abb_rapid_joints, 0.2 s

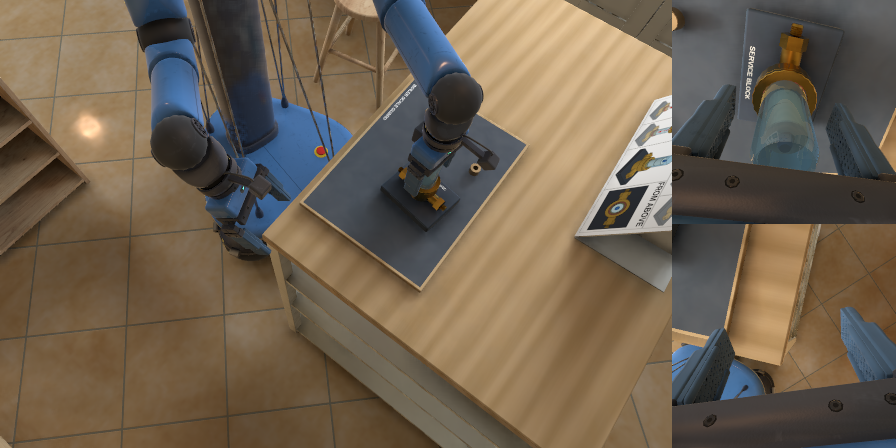R joints 22 2 114 26 -97 130, 502 -283 150, 43 30 -85, 57 -82 0, 94. L joints -22 32 69 0 -101 -152, 584 14 109, 0 0 -100, 10 -99 0, 80. Torso joints 794. Base. Camera 838 -433 956, -30 27 -92, 62 78 2
T_ROB_R: MoveAbsJ [22.3,2.1,113.6,26.1,-96.6,130.1], vmax, fine, tool0;
T_ROB_R: g_MoveTo 94.0;
T_ROB_L: MoveAbsJ [-21.8,31.8,69.0,0.0,-100.5,-152.4], vmax, fine, tool0;
T_ROB_L: g_MoveTo 80.4;
Set_torso [794.5];
Set_base [0.0,0.0,0.0];

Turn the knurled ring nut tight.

T_ROB_R: MoveAbsJ [22.3,2.0,113.8,26.1,-96.7,130.2], vmax, fine, tool0;
T_ROB_L: MoveAbsJ [-21.6,26.6,83.4,0.4,-104.1,-152.5], vmax, fine, tool0;
Set_base [0.0,-0.1,0.0];
